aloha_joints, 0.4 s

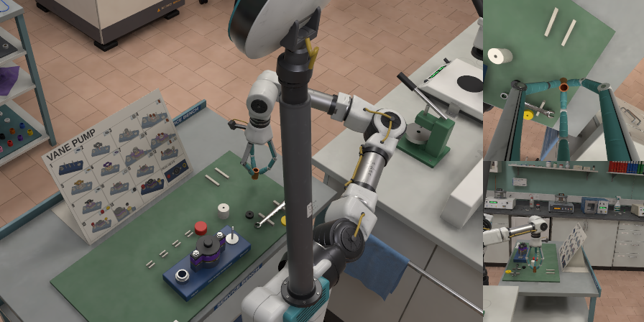R joints 137 74 -114 105 -79 98 -60, 482 -369 77, 0 0 -100, -2 -100 0, 17, tips 0 -13 199, 12 8 199, -14 9 199. Torso joints 210. Camera -281 596 1375, 45 -53 -72, -73 -68 5
[2.386, 1.298, -1.988, 1.828, -1.374, 1.716, -1.041, 0.09, 0.000, -0.013, 0.199, 0.012, 0.008, 0.199, -0.014, 0.009, 0.199, 0.210]

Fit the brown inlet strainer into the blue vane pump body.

[2.403, 1.246, -1.953, 1.873, -1.320, 1.737, -0.942, 0.01, 0.000, -0.007, 0.197, 0.003, 0.002, 0.196, -0.005, 0.004, 0.196, 0.211]
